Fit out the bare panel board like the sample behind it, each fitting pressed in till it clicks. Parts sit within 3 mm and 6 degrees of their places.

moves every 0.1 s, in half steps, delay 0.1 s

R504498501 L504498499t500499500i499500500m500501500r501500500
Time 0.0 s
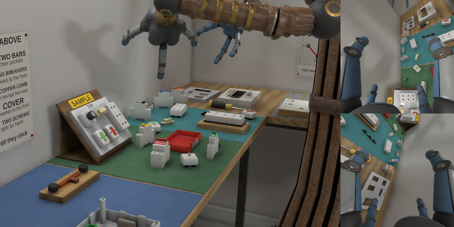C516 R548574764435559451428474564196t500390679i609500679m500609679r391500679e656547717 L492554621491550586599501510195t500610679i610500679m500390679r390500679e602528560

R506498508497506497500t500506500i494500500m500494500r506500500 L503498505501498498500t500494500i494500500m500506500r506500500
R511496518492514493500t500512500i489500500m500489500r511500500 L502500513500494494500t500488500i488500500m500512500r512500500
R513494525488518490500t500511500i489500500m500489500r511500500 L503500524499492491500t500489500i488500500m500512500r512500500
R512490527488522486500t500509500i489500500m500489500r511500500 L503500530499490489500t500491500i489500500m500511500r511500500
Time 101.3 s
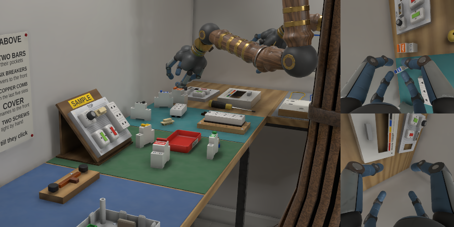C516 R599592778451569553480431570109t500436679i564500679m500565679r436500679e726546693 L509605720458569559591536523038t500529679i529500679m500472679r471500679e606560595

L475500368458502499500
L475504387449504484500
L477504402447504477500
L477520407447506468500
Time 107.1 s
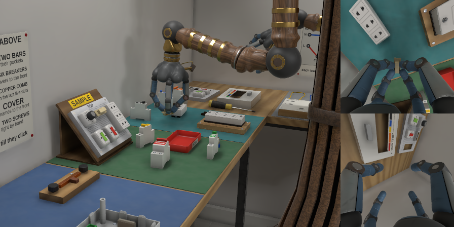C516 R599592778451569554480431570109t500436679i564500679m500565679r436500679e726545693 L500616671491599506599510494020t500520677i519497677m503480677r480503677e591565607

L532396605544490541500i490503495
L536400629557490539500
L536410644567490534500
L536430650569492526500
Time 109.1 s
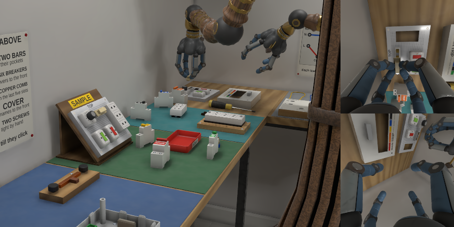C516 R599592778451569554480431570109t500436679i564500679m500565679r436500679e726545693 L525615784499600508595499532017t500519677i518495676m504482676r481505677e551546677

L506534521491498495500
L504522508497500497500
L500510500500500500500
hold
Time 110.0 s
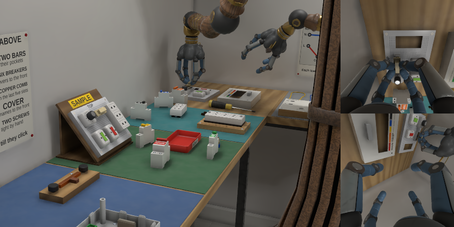C516 R599592778451569553480431570109t500436679i564500679m500565679r436500679e726545693 L526621787500600503595499533017t500519677i518495676m504482676r481505677e550540684

hold
L499502496
L499506496501502498500
L499508496
L499508496
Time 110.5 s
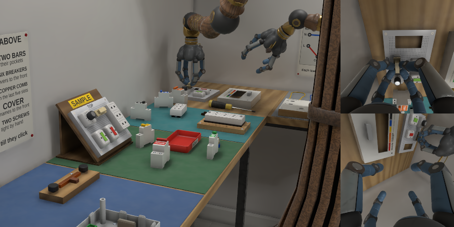C516 R599592778451569554480431570109t500436679i564500679m500565679r436500679e726545693 L525622787501600503595498532017t500519677i518495676m504482676r481505677e550540684

L501508496
L501508498
L501506498
hold
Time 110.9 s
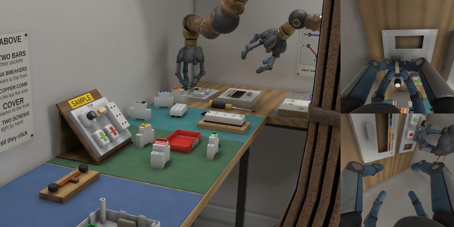C516 R599592778451569554480431570109t500436679i564500679m500565679r436500679e726545693 L525625787501600503595498532017t500519677i518495676m504482676r481505677e550540684

hold
L501504498
L501510498t500491495i487505492m496513493r514495492
L501516496i486505491m496514492r515495491
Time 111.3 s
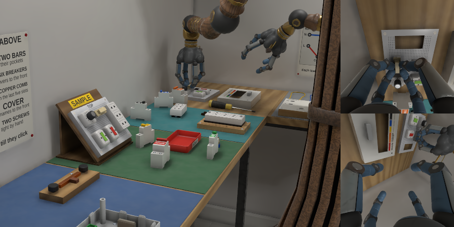C516 R599592778451569554480431570109t500436679i564500679m500565679r436500679e726545693 L526625787501600503595498532017t500519677i517494676m505482676r482505676e550540685

L499524496t500491495
L499530496i486506492
L499532496
L499532496
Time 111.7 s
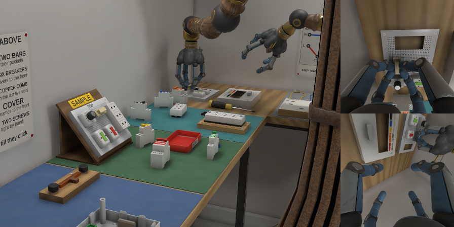C516 R599591778451569554480431570109t500436679i564500679m500565679r436500679e726545693 L526626787501600504595497531016t500518676i517494675m505483675r483506675e550539685

Li487504493r513496493
L499520496t500496498i493504496m496508496r507496496
L499508496t500504501i503504501m496497501r496496501
L500498494t500510502i511504503m496489503r489496503
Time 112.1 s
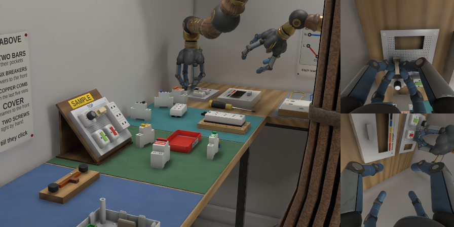C516 R599592778451569554480431570109t500436679i564500679m500565679r436500679e726546693 L526626787502600503595497531016t500519676i517494675m505483675r483506675e550540685

L500490494t500511503i512504504m496488504r487496504
L500488494t500510503i512505503m495487504r487495504
L501490496t500503502i508505503m497489504r494497502
L501492496i504504501r499498500
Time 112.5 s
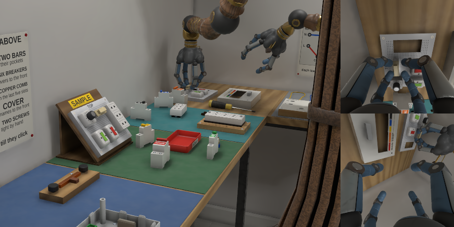C516 R599592778451569553480431570109t500436679i564500679m500565679r436500679e726545693 L525625787501600503595498532041t500530679i531500679m499470679r470500679e550540684

Lt500499500i499501500m501500500r501500500
Li497499499m501503499
L501498498m501504499
hold
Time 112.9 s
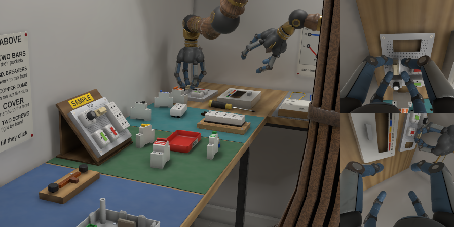C516 R599592778451569553480431570109t500436679i564500679m500565679r436500679e726545693 L526624787501600503595498532040t500529679i530500679m500470679r471500679e550540684

hold
hold
hold
L499498496
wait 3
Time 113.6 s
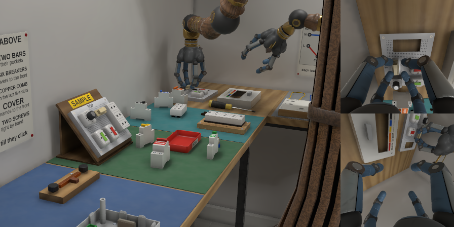C516 R599592778451569554480431570109t500436679i564500679m500565679r436500679e726545693 L526624787501600503595498532038t500529679i529500679m500471679r471500679e550540684

L500476494502500501500
R499498496 L497456489506500502500
R495500490500498500500 L492446472513496504500
R490500486500496500500 L487446454519492506500
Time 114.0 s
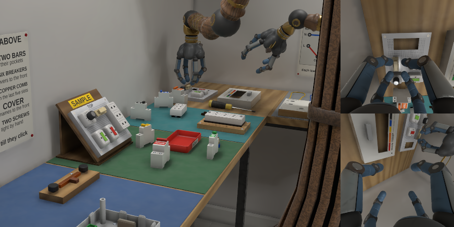C516 R598592778451569553479432570109t500436679i564500679m500565679r436500679e726545693 L525617784500600508594498533038t500529679i529500679m500471679r471500679e551545677

R483500482500494500500 L485450443523488507500t500503500i503500500m500497500r497500500
R468502469499490502500 L479458428524486510500t500509500i509500500m500491500r492500500
R456506459499486504500 L474468416526484510500t500514500i514500500m500486500r486500500
R451506455496484505500 L474472412528484511500t500517500i517500500m500483500r483500500
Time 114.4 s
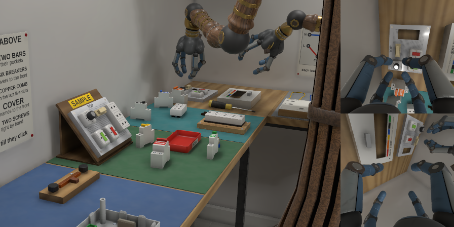C516 R592593772446569549475431568109t500436679i564500679m500565679r436500679e725546695 L520607770492596526591497542054t500537679i536500679m500464679r464500679e559558655

R446506451496482505500e489512528 L472478409530482512500t500516500i518500500m500482500r482500500
R439506443498480506500e483514532 L472484405531482514500t500511500
R433508439498478506500 L472488403531482514500i507500500
R432510438497478503500 L472486399531480516500
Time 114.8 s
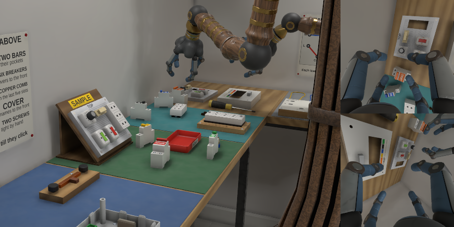C516 R578594760437567539468432566109t500436679i564500679m500565679r436500679e721549700 L514603751479586546585493552087t500553679i553500679m500447679r447500679e576566629

R425510434497476503500 L467486393530478518500
R422512429497474501500 L464486388530478518500
R415512425496474494500e433532538 L464484382528476517500
R404514419493472483500 L460484370522474517500e603472413
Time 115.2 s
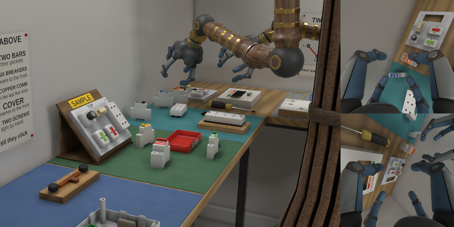C516 R560597744432568525456434560109t500436679i564500679m500565679r436500679e710555707 L506599728461571558576490564088t500554679i554500679m500446679r446500679e597564606

R402512418491472474500 L460484370515474513500
R412510426493476468500 L464486383506476508500
R423508433494478465500 L466488397501478504500
R425508438494480465500 L468490402499478504500
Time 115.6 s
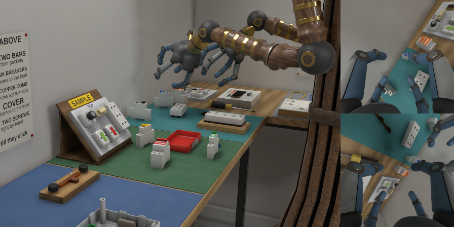C516 R541601728445583510432449552109t500436679i564500679m500565679r436500679e680565710 L497596702447565554565491576088t500554679i554500679m500446679r446500679e612559595

R427506439496480465500 L470490404496478501500
R429506440497480463500 L472490405496478501500
R429512440500482462500 L470490402495476503500e528488490
R427526439500482462500 L470492398493476502500
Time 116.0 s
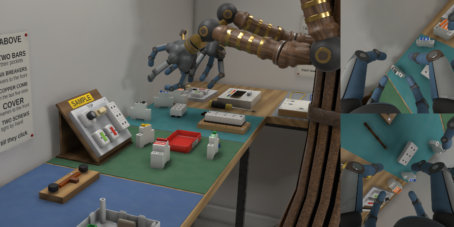C516 R525604714469595502414471541109t500436679i564500679m500565679r436500679e647565708 L490594681438566543551493586088t500554679i554500679m500446679r446500679e619555592

R429542440500480462500 L466492395493476502500
R437554446500482466500 L468492402493476502500e515492492
R451562457502486473500 L474492416495478503500e507494492
R469556471501492484500 L483494436495484503500e503496490
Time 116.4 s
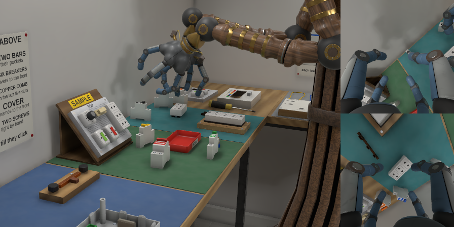C516 R512616702495600500404495529109t500436679i564500679m500565679r436500679e619557704 L482592659431567529536497593088t500554679i554500679m500446679r446500679e623554591

R484544484501496492500 L491496457495488503500e500498494
R496526494499498497500 L497496478
R503512499 L501496490
R504504501
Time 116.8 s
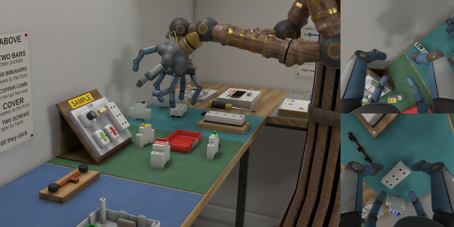C516 R509622700500600500404500527109t500436679i564500679m500565679r436500679e614554703 L480592652429567524531499595088t500554679i554500679m500446679r446500679e623553589

L502498501500498500500
hold
hold
hold
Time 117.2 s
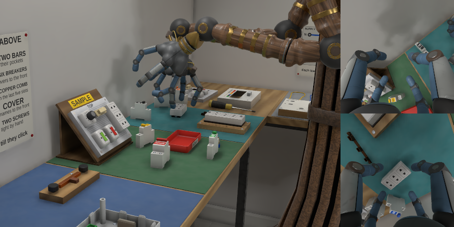C516 R509623700499600500404499527109t500436679i564500679m500565679r436500679e614555703 L480592652429567523530499595088t500554679i554500679m500446679r446500679e623553590

R502498501
hold
R504498501
R505498504 L506498502
hold
L504498501
hold
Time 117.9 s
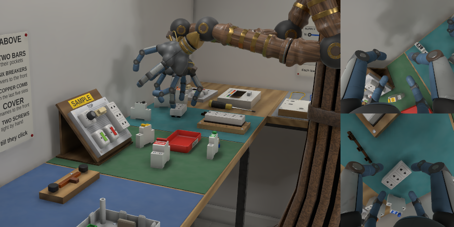C516 R509623701499600500404499527109t500436679i564500679m500565679r436500679e614555703 L480592652429567523531499595088t500554679i554500679m500446679r446500679e623553590

hold
R502500501
R504502499501498498500
R507504498
R505508497
R505510497
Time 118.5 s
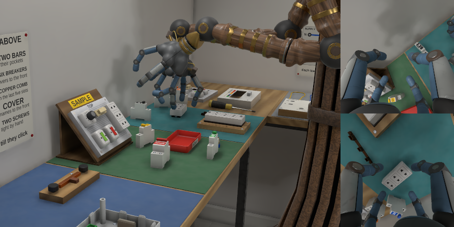C516 R510624700500600500404500526109t500436679i564500679m500565679r436500679e614555703 L480592652429567523531499595088t500554679i554500679m500446679r446500679e623553590

R504508499
R504508499
R503510499
R502510501
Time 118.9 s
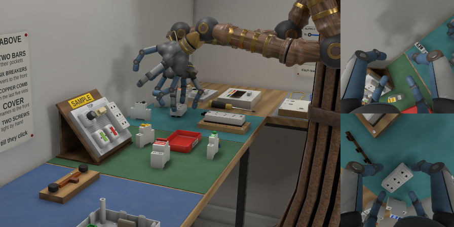C516 R510627700500600500404500526109t500436679i564500679m500565679r436500679e615555703 L480592652429567523531499595088t500554679i554500679m500446679r446500679e623553590

R502510501t500502500i498500500m500498500r502500500
R502508501t500503500i496500500m500496500r504500500
R503506499t500502500i498500500m500498500r502500500
Rt500503500i496500500m500496500r504500500
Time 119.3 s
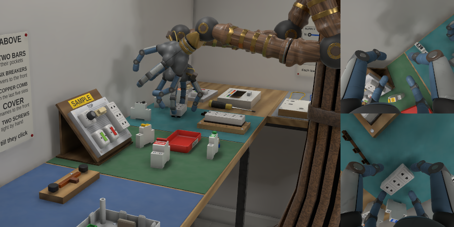C516 R510629700500600500404500526105t500438679i562500679m500562679r438500679e614555703 L480592652429567523531499595088t500554679i554500679m500446679r446500679e623553590

R504500501t500499500i501500500m500499500r499500500
Rt500502500i498500500m500498500r502500500
Rt500505500i495500500m500495500r505500500
Rt500505500i495500500r505500500
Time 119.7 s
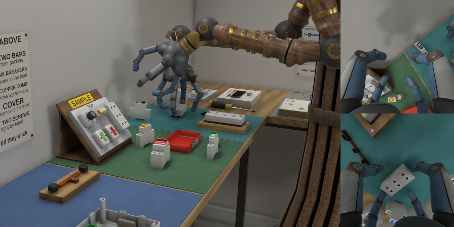C516 R510629700500600500404500526100t500440679i560500679m500560679r440500679e615555703 L480592652429567523531499595088t500554679i554500679m500446679r446500679e623553590

Rt500505500i495500500m500495500r505500500
Rt500505500i495500500m500495500r505500500
Rt500505500i499500500m500495500r500500499
Rt500505500i501500500m500495500r499500500
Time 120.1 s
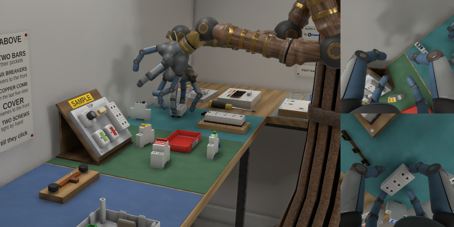C516 R510629700500600500404500526087t500447679i557500679m500554679r443500679e615555703 L480592652429567523531499595088t500554679i554500679m500446679r446500679e623553590

Rt500505500i500500499m500495500
Rt500505500m500495500
Rt500505500m500495500
Rt500505500m500495500
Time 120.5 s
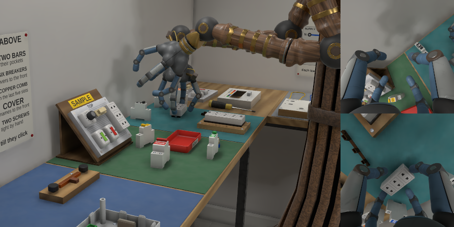C516 R510629700500600500404500526075t500453679i557500678m500548679r442500679e615555703 L480592652429567523531499595088t500554679i554500679m500446679r446500679e623553590

Rt500505500i500500501m500495500
Rt500505500m500495500
Rt500505500m500495500
Rt500505500m500495500
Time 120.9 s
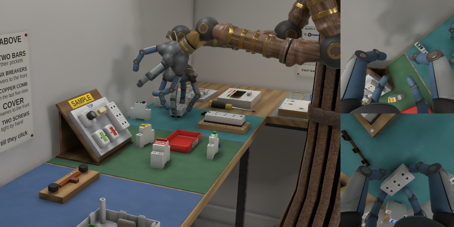C516 R510629700500600500404500526063t500459679i558500679m500542679r442500679e615555703 L480592652429567523531499595088t500554679i554500679m500446679r446500679e623553590

Rt500505500m500495500
Rt500505500m500495500
Rt500505500m500495500
Rt500505500m500495500
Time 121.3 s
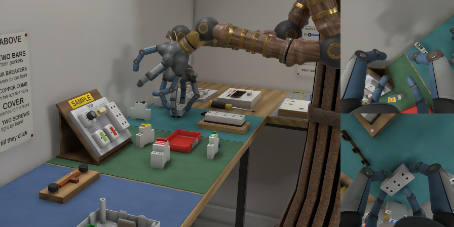C516 R510629700500600500404500526052t500466679i558500679m500537679r442500679e615555703 L480592652429567523531499595088t500554679i554500679m500446679r446500679e623553590

Rt500505500m500495500
Rt500505500m500495500
Rt500501500m500495500
Rt500503499i494500499m500495498r505500499
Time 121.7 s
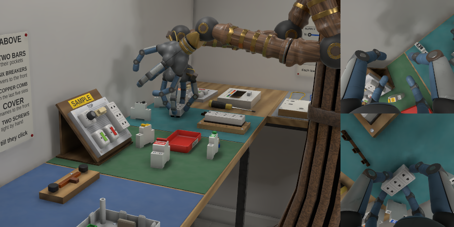C516 R510629700500600500404500526044t500469680i557500679m500532680r442500679e615555703 L480592652429567523531499595088t500554679i554500679m500446679r446500679e623553590

Rt500507496i488500497m500490495r511500498
R503500499t500511494i483500495m500485492r517500496
Ri485500496r515500496
hold
hold
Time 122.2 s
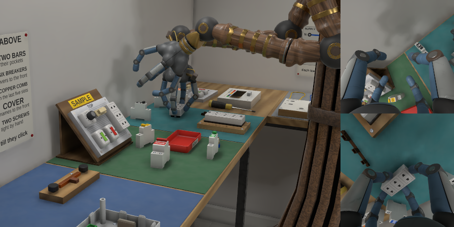C516 R510629700500600500404500526042t500470678i555500678m500531678r444500678e615555703 L480592652429567523531499595088t500554679i554500679m500446679r446500679e623553590

R502482501
R503462503
R505440510501496511500
R512426523502490521500
R523428547504480535500
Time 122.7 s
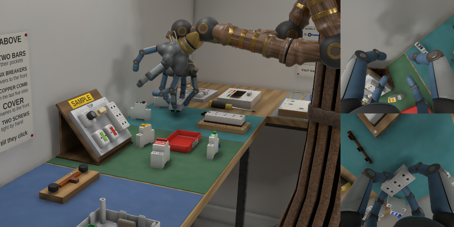C516 R510620701494600500403494524042t500470678i555500678m500531678r444500678e621557705 L480592652429567523531499595088t500554679i554500679m500446679r446500679e623553590

R530434570507470544500
R535452587516466549500
R537472594525466552500
R538486598534464553500
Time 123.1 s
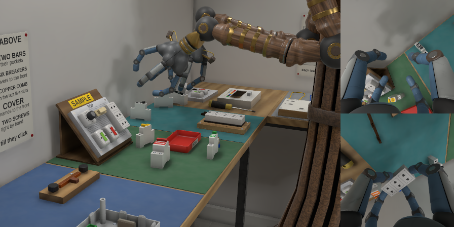C516 R515607717462592503408462501042t500470678i555500678m500532678r444500678e648565708 L481592653429567523531499595088t500554679i554500679m500446679r446500679e623553590

R538494605543466549500
R540500611551468544500e628500507
R542502618556470528500
R541500622558472508500
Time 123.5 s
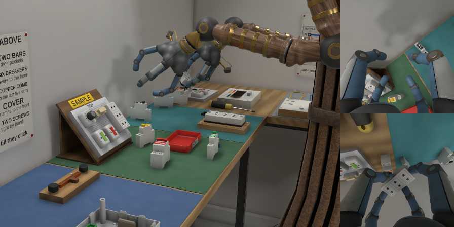C516 R522605741432571516429441462042t500470678i555500678m500531678r444500678e673565710 L481592652429567523531499595088t500554679i554500679m500446679r446500679e623553590

R536498623549472478500
R532498617535472450500
R525496607519472439500
R522498595509472440500
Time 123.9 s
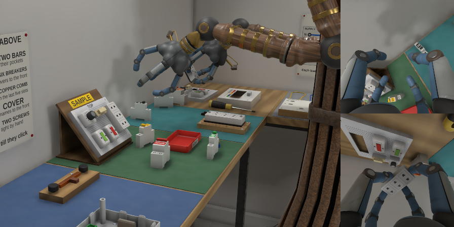C516 R530605767443578524433472431042t500470678i555500678m500531678r444500678e662566712 L481592653429567523531499595088t500554679i554500679m500446679r446500679e623553590

R523502587502472442500
R523518585493470443500
R521536580487470448500
R518550569485474455500
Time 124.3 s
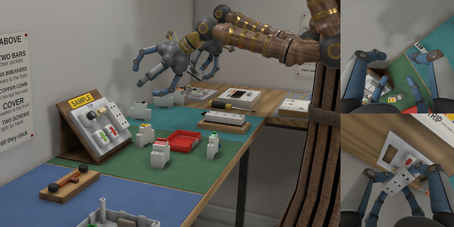C516 R536609786476596513445497417042t500470678i555500678m500531678r444500678e632561718 L480592652429567523531499595088t500554679i554500679m500446679r446500679e623553590

R514558555484480464500
R509552537489486475500
R507538519494492487500
R506522506497496495500
